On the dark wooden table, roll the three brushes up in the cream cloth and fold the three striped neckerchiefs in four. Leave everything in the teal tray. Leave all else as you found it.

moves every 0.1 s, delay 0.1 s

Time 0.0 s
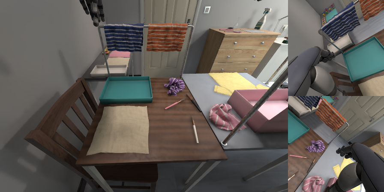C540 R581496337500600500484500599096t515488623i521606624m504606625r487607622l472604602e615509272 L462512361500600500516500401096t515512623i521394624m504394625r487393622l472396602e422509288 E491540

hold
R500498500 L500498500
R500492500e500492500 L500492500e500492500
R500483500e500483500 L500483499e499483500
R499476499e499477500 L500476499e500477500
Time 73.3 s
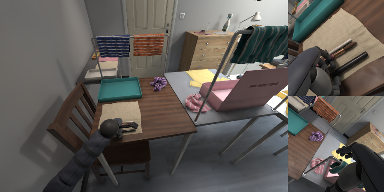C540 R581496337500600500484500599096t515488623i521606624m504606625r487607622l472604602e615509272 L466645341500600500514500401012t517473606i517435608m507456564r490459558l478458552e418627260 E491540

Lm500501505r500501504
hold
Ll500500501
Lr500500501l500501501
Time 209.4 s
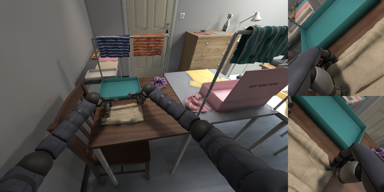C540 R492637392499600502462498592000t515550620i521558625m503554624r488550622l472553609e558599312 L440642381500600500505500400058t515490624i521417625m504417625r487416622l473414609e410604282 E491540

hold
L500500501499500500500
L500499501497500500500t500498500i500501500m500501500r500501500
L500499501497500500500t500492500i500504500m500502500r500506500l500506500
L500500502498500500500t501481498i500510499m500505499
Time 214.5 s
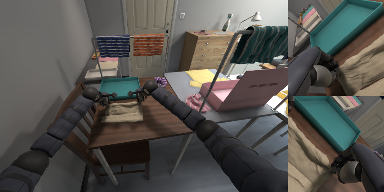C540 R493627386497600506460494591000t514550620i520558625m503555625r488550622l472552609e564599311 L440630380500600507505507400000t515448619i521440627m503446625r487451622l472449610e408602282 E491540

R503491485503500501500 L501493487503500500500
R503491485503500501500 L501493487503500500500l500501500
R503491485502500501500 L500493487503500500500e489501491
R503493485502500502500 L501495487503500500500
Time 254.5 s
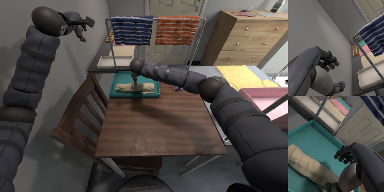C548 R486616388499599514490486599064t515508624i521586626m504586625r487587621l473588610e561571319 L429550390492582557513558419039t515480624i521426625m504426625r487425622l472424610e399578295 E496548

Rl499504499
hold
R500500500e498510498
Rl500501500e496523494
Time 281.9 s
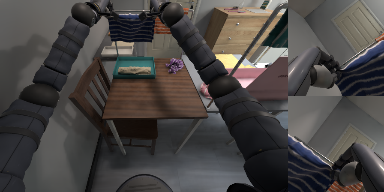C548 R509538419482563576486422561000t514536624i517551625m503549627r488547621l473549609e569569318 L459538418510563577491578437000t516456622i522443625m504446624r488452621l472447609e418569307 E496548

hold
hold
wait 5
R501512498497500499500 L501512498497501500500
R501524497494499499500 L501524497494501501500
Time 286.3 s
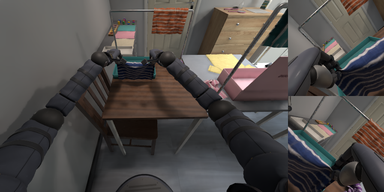C548 R512600409488588546479452585000t514536624i517550625m503549627r488547621l473549609e575592308 L461599409508588547485547413000t516456622i522443625m504446624r488452621l472447609e414590298 E496548

R500512497 L499512497
R500510494 L499510494
R500508490 L500508491501500500500
R501506489501500500500 L500506489
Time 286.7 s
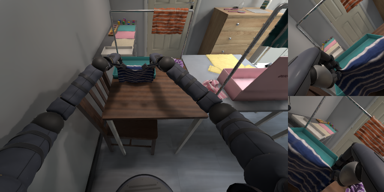C548 R512605407488588546479452585000t514536624i517550625m503549627r488547621l473549609e576594307 L461605407508588547485547413000t516456622i522443625m504446624r488452621l472447609e414593296 E496548

R501506489 L500507489501500500500
R500507489501500500500 L500507489
R500507489501500500500 L500507489501500499500
R500507489501500501500 L500506489
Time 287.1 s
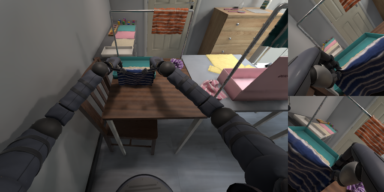C548 R512608402488587547479451585000t514536624i517550625m503549627r488547621l473549609e579598304 L461608402508587548485549414000t516456622i522443625m504446624r488452621l472447609e411597292 E496548

R500507489501500501500 L500507489501500500500
R500508489501500500500 L500508489501500500500
R500508489501500500500 L500509489501500500500
R500509489 L500509488
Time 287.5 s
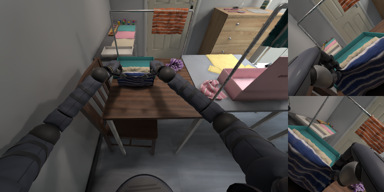C548 R512610398488586549479450584000t514536624i517550625m503549627r488547621l473549609e581602300 L461610398508587549485550415000t516456622i522443625m504446624r488452621l472447609e409601288 E496548

R500509488501500500500 L500509488501500500500
R500509488 L500510488
R500509488 L500509489501500500500
R500510488501500500500 L500509489
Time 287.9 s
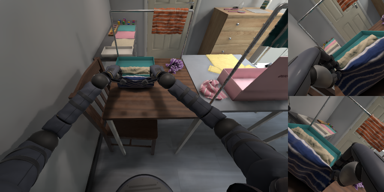C548 R512615393488586550479448583000t514536624i517551625m503549627r488547621l473549609e582605296 L461615393509586551485551415000t516456622i522443625m504446624r488452621l472447609e408605284 E496548

R500510489 L500510488e494505490
R500509488 L500509488501500500500
R500509488 L500509488
R500509488501499501500 L500509488
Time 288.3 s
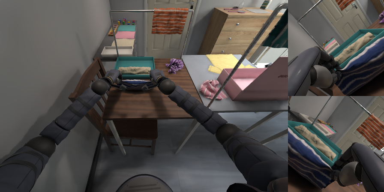C548 R512619388488585551479448583000t514536624i517551625m503549627r488547621l473549609e584609292 L461619388509585552485552416000t516456622i522443625m504446624r488452621l472447609e406608279 E496548

R500509489 L500510488
R500510489501500500500 L500510489501500499500
R500512488 L500511489502500499500
R500512488501500500500e505507490 L500512488
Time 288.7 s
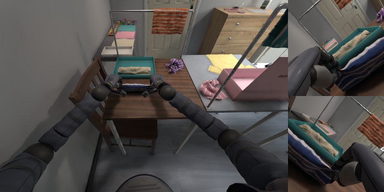C548 R512623383487584552479446582000t514536624i517551625m503549627r488547621l473549609e585612288 L461623383509585553486553417000t516456622i522443625m504446624r488452621l472447609e405612274 E496548

R501512488502500501500e505507489 L500512488501500500500
R501512489 L500512489502500500500
R500512489501500500500 L500512489
R500512488501500500500 L500512488501500500500
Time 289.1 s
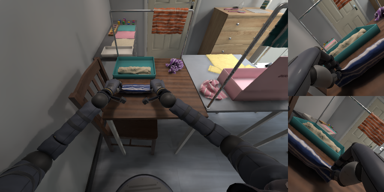C548 R512628378486583554480445581000t514536624i517551625m503549627r488547621l473549609e587615283 L461628378510583555486555418000t516456622i522443625m504446624r488452621l472447609e404615268 E496548

R500512488502500500500 L500512488501500500500
R500512489 L500512488502500500500
R499512489501500501500 L500512489
R500509491 L500510491
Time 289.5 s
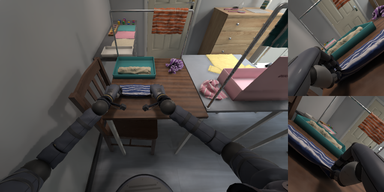C548 R512633373486582555480443580000t514536624i517551625m503549627r488547621l473549609e587619277 L461633373510582556486557419000t516456622i522443625m504446624r488452621l472447609e404619262 E496548

R500506493 L501506493
R500505494 L501505494
R500505495 L500505495
R500503497 L500503497
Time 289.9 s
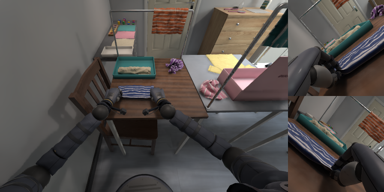C548 R512636370486582556480442579000t514536624i517551625m503549627r488547621l473549609e588621274 L461636369510582557486558419000t516455622i522443625m504446624r488452621l472447609e405621258 E496548

hold
L500500500
hold
R500500498t505531486i502481492m502489494 L500500498t503477488i498517493m501506497r500501499
R500500491t506540479i502477489m503486492 L500500492t504469482i498522490m501509496r500502499
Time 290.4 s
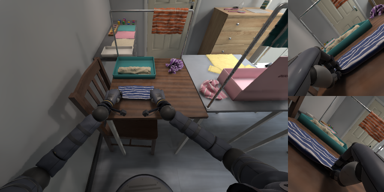C548 R512637369486582556480442579000t514536624i517551625m503549627r488547621l473549609e588621273 L461637369510582557486557419000t516455622i522443625m504446624r488452621l472447609e405621257 E496548

R500500484t506541478i500475488 L500500485t505468481
R500500481t505538478i498474487e506502490 L500500481t505468480i499523489
R500500480t505538478e506501490 L500499480i500524489m500509495l500501500
R500500481 L500500481r500501500
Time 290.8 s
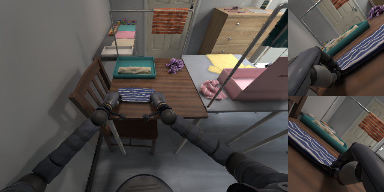C548 R512637362486582556480442579000t516539624i521552626m503545625r488547621l473549609e589622270 L461637362510582557486557419000t515455622i520442626m505446624r488454620l472447609e404622253 E496548

R500500482t505537479m502491494 L500500482e493499487
R500499489t503529485i498481491m501496496r499503500l499503500 L500500488t504477488i500519492m501506497r500497501l500498500e494499492
R500499495t500513496i499495498m501503499r499506500l500505500 L500499495t501496498i501507497m500499500r499491502l499494500
Rt499493500i500510500m500515500r500513500l499512501 L500499499t500512502i501496500m500492501r500489501l501493500
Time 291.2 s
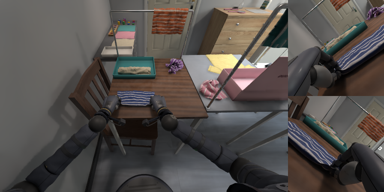C548 R512637356486582556480442579000t516540623i521553626m503546625r488548621l472550609e591623266 L461637356510582557486558419000t516455622i521442626m504446624r488453620l473447609e401622248 E496548

R500499499t499498501i500502499m501509501r500506500l500506500 L500498499i500498500m500495501r500491501l499493500
R500498498t499487501i500513499m501516500r500511500l500510500 L500498498t499518503i499492500m500490501r500491500l500492500
R500498497t500494501i500504499m501505500r500504500l501504499 L500499497t500508501i500496500m500496500r499493501
R500499497t500491500i500508499m500509500r500509500l500509500 L500499497t500507500i500494500m500495500r499491500l500492500
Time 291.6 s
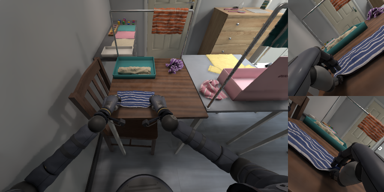C548 R512637355486582556480442579013t515534624i521561626m504561625r487560621l472561609e591623265 L461636355510582557486557419017t515469624i521438625m504437625r488440621l472437609e401622247 E496548

R500499496t500497500i500502500m500502500r500504500l500505500 L500499496t500502500i500497500r500495500l500495500
R501499493t500495500i500504500m500504500r500505500l500506500 L499499493t500503500i500497500m500497500r500496500l500496500
R501499490i500503500r500503500l500504500 L499500490i500498500r500497500l500498500
R501499488i500502500m500502500 L500500488t500502500r500498500
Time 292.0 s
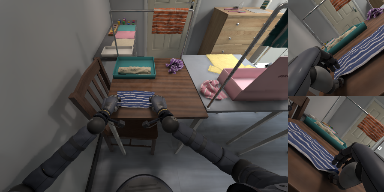C548 R512636353486582556480443579023t515528624i521566625m504566625r487566621l473568609e592623264 L461636353510582557486557419024t515473624i521434625m504434625r487433621l472431609e400622246 E496548

R501500488t500498500i500502500m500502500r500502500l500502500 L500500488t500502500i500499500m500498500r500498500l500498500
R501500488 L499500489i500499500l500499500
R501499489t500495500i500504500m500504500r500504500l500504500 L499499489t500505500i500496500m500496500r500496500l500496500
R502492491498500499500t500495500i500504500m500504500r500504500l500504500 L498492490498500500500t500507500i500495500m500496500r500496500l500496500
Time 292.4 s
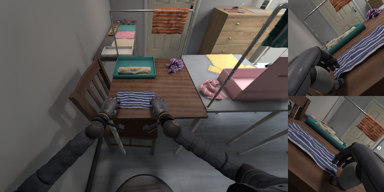C548 R513636348486582556480442579028t515526624i521568625m504568625r487569621l473571609e593624260 L460636348510582557486557419027t515473624i521432625m504431625r487431621l472429609e399622241 E496548

R503485493495500499500t500495500i500504500m500504500r500504500l500504500 L496485493495500500500
R504482494494500499500t500494500i500506500m500506500r500506500l500505500e506492513 L495481494494500501500t500506500i500494500m500494500r500495500l500494500
R504483494495500498500e506492513 L496483494495500501500i500496500
R503489496497500499500 L498489496497500501500
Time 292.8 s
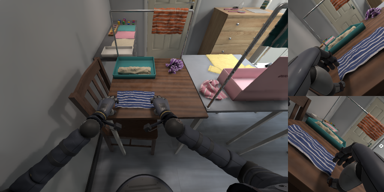C548 R514630344487585550479448583040t515519624i521575625m504574625r487575621l473577609e595622262 L459630344509585551486552416041t515481624i521425625m504426625r487426622l472423609e395619243 E496548

R501496498 Lm500499500l500499500
Lr500499500
hold
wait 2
R507496500499498499500t500499500m500501500l500501500 L503497504497507501500t500503500i500497500m500497500r500497500l500497500
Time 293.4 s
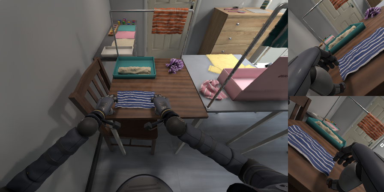C548 R515628343487586549479449584044t515517624i521577625m504577625r487577621l473578609e596621264 L458628344508586550485550415044t515483624i521424625m504423625r487423621l473421609e394618244 E496548

R514491500499497499500t500498500i500501500r500501500l500502500 L505494508495513502500t500504500i500495500m500496500r500496500l500496500
R517489501499497500500 L505492510495514502500t500505500i500495500m500495500r500495500l500495500
R497501501500500500500i500502500m500501500r500502500l500502500 L500501500500500500500
Lt500505500i500496500m500496500r500496500l500497500
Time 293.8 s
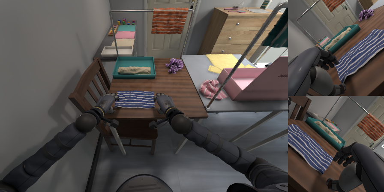C548 R519625343486587547476451584047t515516624i521577625m504577625r487578621l473580609e601617264 L459627345511588546479548415052t515486624i521420625m504420625r487419621l473417609e390615248 E496548

Lr500497500l500497500
L500499500
Lm500499500
L500499501i500499500m500499500r500499500
R503497500 L504496507498500500500
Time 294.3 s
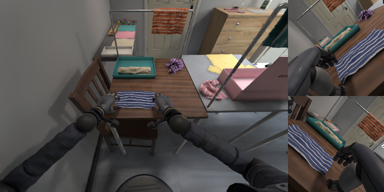C548 R517627344487587548477450584048t515516624i521579625m504578625r487579621l473581609e599619264 L460627345511588546478548415060t515491624i521416625m504416625r487415621l472413609e391615248 E496548

R507493501499499500500 L509493514497500500500t500502500i500497500m500497500r500497500l500499500
R510491502499498500500 L513491517496500500500i500498500m500498500
R511492502499498500500 L513491517496500501500t500503500i500497500m500497500r500497500l500497500
R510492501 L512490518497500501500m500498500r500498500
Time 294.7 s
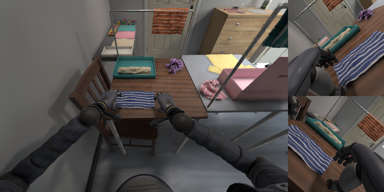C548 R520624344487587547476451584048t515516624i521579625m504578625r487579621l473581609e602616265 L463625349511590543479544413064t515492624i521414625m504414625r487413622l472412609e395615255 E496548

R509491501499499500500 L512489518497500501500t500503500i500497500m500497500r500498500
R509491501498498500500 L512490517496500501500t500503500i500497500m500497500r500497500l500498499
R510492502 L512491517496500501500l500498499
R512493504499497499500 L511494515496505501500t500503500i500498500m500497500r500497500l500497499
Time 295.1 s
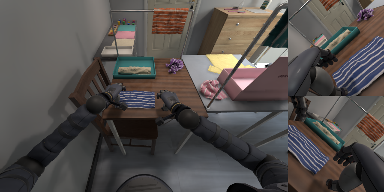C548 R524621344486588545474453584048t515516624i521579625m504578625r487579621l473581609e607612266 L468621357509592538478539411070t515495624i521411625m504411625r487410622l472409609e401614267 E496548

R513494506498496499500 L510498513495511502500t500503500i500497500r500497500
R514495507497495499500 L509500512494514503500t500503500m500497500l500498499
R514495507497495499500 L510501511494514503500t500503500i500497500r500498500l500498499
R515495508497496499500 L510500511495514503500t500503500i500497500m500497500r500497500
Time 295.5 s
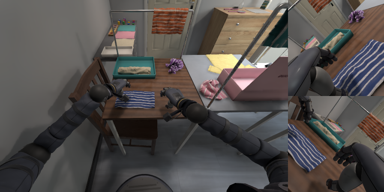C548 R529618347484589542468455584048t515516624i521579625m504578625r487579621l473581609e613605267 L473620363511595529465531412076t515499624i521407626m504408625r487407622l472406607e403609276 E496548

R514495508498496499500 L511501511495515503500t500503500m500497500l499496498
R514495507498495499500 L510500512494515503500t501503500i500498500m500497500r500497500l499495498
R514495507497495499500 L510501512494514503500t501503500i500497500m500497500r500497500l499495498
R514495507497495499500 L510500511495514503500l499495498
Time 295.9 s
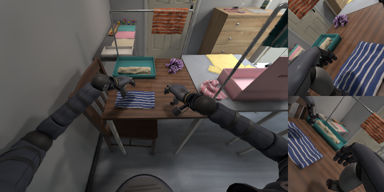C548 R535616350483591537462459583048t515516624i521579625m504578625r487579621l473581609e619597268 L477620367511598519445522419083t515502624i521404626m504404625r487404622l473406607e405602285 E496548

R513495507498496499500 L510501510495514503500t500502500m500498500r500498500
R509497505499497499500 L508502506496514503500
L505505500498515502500i500499500
L503506497499516502500
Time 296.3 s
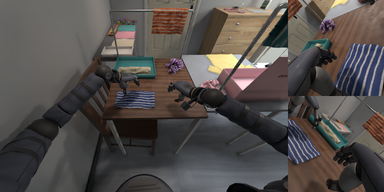C548 R540614352482593533456462582048t515516624i521579625m504578625r487579621l473581609e623590268 L481621371509599509428513432089t515505624i521402626m504402625r487401622l472401605e409596292 E496548

L502507497499515502500m500499500r500499500l500499500
L503506497499515502500
L504506497499515503500t500501500
L504506497499515503500
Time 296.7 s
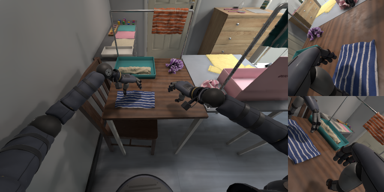C548 R540614352483593533456462582048t515516624i521579625m504578625r487579621l473581609e623590268 L483624370508600505414510450090t515505624i522401626m504401625r487400622l472402605e412594294 E496548

L503507497499516502500i499499500m500499500l500498499
L503507497499516502500
L503507497499515503500r501499500
L503506497499515503500
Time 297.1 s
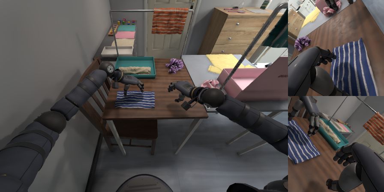C548 R540615352482593533456462582048t515516624i521579625m504578625r487579621l473581609e623590268 L484627368505600502404506471092t515506624i521400625m504400625r487400622l472401605e416593297 E496548

L503506497499515503500r500499500
L503509497499513502500
L502513496499510501500
L501514496500508501500
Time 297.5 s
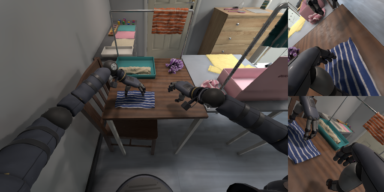C548 R540615352482593533456462582048t515516624i521579625m504578625r487579621l473581609e623590268 L485630367502600500400502493092t515507624i521400625m504400625r487399622l472400605e422590301 E496548

L501514497500507501500
L501511498500505501500
L501507499
L500505500
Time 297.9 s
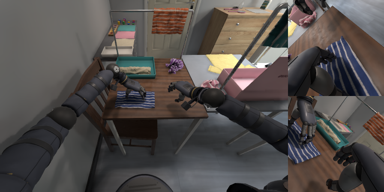C548 R540615352482593533456462582048t515516624i521579625m504578625r487579621l473581609e623590268 L486636366500600500400500503092t515507624i521400625m504400625r487399622l472400605e425591301 E496548

L500504500
L500505499
L500504500
L500503500
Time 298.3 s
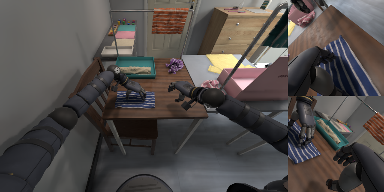C548 R540615352482593533456462582048t515516624i521579625m504578625r487579621l473581609e623590268 L486637366500600500400500503092t515507624i521400625m504400625r487399622l472400605e425592301 E496548

hold
hold
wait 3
R499500499 L499500500m501499500
L498500499
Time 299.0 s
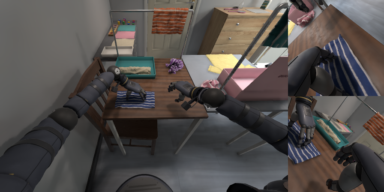C548 R540615352482593533456462582048t515516624i521579625m504578625r487579621l473581609e623590268 L486639366500600500400500503092t515507624i521400625m504400625r487399622l472400605e425592301 E496548

hold
L500500500
hold
hold
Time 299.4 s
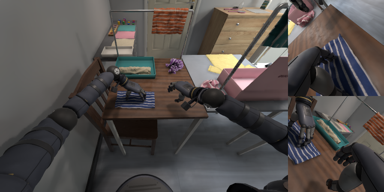C548 R540615352482593533456462582048t515516624i521579625m504578625r487579621l473581609e623590268 L486639365500600500400500503092t515507624i521400625m504399625r487399622l472400605e425592300 E496548

Lm500501500
L501501500t500498500i500502500m500503500r500502500l500501500
Lt500493501m500501500r500505500l500503502
Lt500499500m499502500r500502500l499500500
Lt500499500i500502500m499503500r500502500l499500500
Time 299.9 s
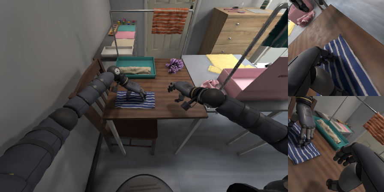C548 R540615352482593533456462582048t515516624i521579625m504578625r487579621l473581609e623590268 L486639366500600500400500503088t515504624i521402626m505400625r487401622l473403606e426592301 E496548

Lt500495501i500503501r500504500l500502501
Lt500484501i500507501m500505500
Lt501476500i500511501m500507500l501503501
Lt501476500i500512501m500507501r500502500l500502501
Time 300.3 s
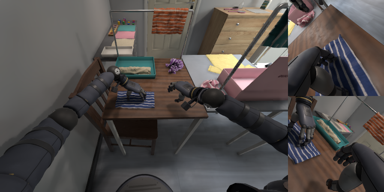C548 R540615352482593533456462582048t515516624i521579625m504578625r487579621l473581609e623590268 L486639366500600500400500503075t515495625i520406626m504404625r487406622l472405607e425592301 E496548

Lt501476497i500514500m500509500r500505500l500504502
Lt501486497i500511499m500509500r500508500l500507502
Lt500499499i500505499m500505500r500505500l500505501
Lt499517501i500494499m500497500r500499500l500499500
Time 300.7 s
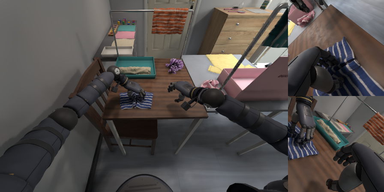C548 R540615352482593533456462582048t515516624i521579625m504578625r487579621l473581609e623590268 L486639366500600500400500503037t516470623i520420626m504415625r487412622l473411609e425592301 E496548

Lt499527501i501488499m500492500r500494500l500494498
Lt499523500i501488499
Lt500515500i501490500m500494500l500498499
Lt500507500i500497500
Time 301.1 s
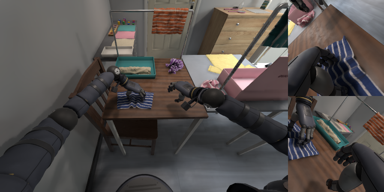C548 R540615352482593533456462582048t515516624i521579625m504578625r487579621l473581609e623590268 L486639366500600500400500503071t515495624i521409625m504409625r487408622l473409609e425592301 E496548

Lt500502500m500496500
Lt500498500i500503500m500500501r500502500l499499500
Lt500492500i500503500m500502500r500505500l499502501
Lt500498500r500501500l499499500
Lt500491500i500505500m500504500r500505500l500503501
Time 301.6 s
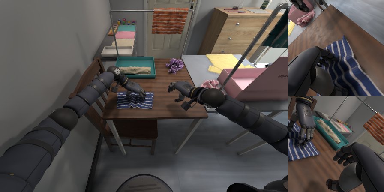C548 R540615352482593533456462582048t515516624i521579625m504578625r487579621l473581609e623590268 L486639366500600500400500503072t515495624i521409625m504408625r487411622l472410609e425592301 E496548

Lt500501500i500502500r500501500l500499500
Lt500494500i500503500m500502500r500504500l500503500
Lt500488499i500507500m500504500r500504500l500504500
Lt501479498i499511500m500506500l500503500
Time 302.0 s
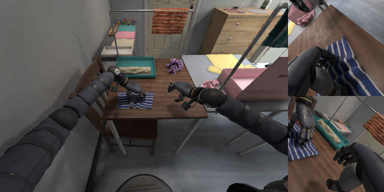C548 R540615352482593533456462582048t515516624i521579625m504578625r487579621l473581609e623590268 L486639366500600500400500503065t515491624i521413625m504410625r487413622l473413610e425592301 E496548

Lt501476497i499513500m500509500r500504500l499502499
Lt501486498i500510499m500509500r500507500l499503498
Lt500496499i500507499m500508499r500509500l499507498
Lt500502501i500505500m500507500r500510500l500508499
